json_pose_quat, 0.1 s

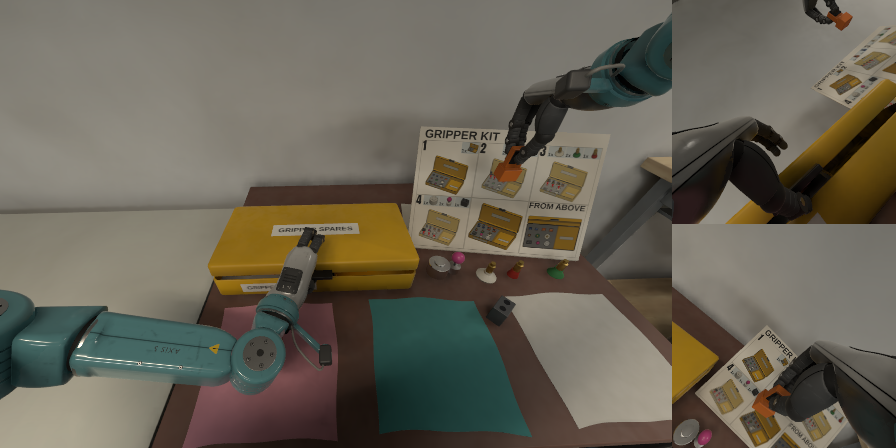R 477 -400 312, 16 -5 -99, 95 -28 17, 10, tips 14 33 124, 19 56 126, 3 58 125. L 516 -66 97, 70 -36 -61, -55 28 -79, 71, tips 15 -3 124, 21 -89 125, 4 -89 126. Base. Head -14 41. Camera 171 -21 496, 73 -19 -66, -25 -97 0
{"right": {"position": [0.477, -0.400, 0.312], "rotation": [0.068, 0.798, 0.597, 0.051], "gripper": 0.010, "thumb": [0.014, 0.033, 0.124], "index": [0.019, 0.056, 0.126], "middle": [0.003, 0.058, 0.125]}, "left": {"position": [0.516, -0.066, 0.097], "rotation": [0.228, -0.468, 0.767, -0.375], "gripper": 0.071, "thumb": [0.015, -0.003, 0.124], "index": [0.021, -0.089, 0.125], "middle": [0.004, -0.089, 0.126]}, "base": [0.000, 0.000, 0.000], "head": [-0.250, 0.720]}

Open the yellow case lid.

{"right": {"position": [0.477, -0.401, 0.312], "gripper": 0.000, "thumb": [0.016, 0.057, 0.115], "index": [0.020, 0.040, 0.119], "middle": [0.004, 0.053, 0.123]}, "left": {"position": [0.517, -0.066, 0.104], "gripper": 0.067, "thumb": [0.015, -0.007, 0.125]}, "head": [-0.252, 0.720]}
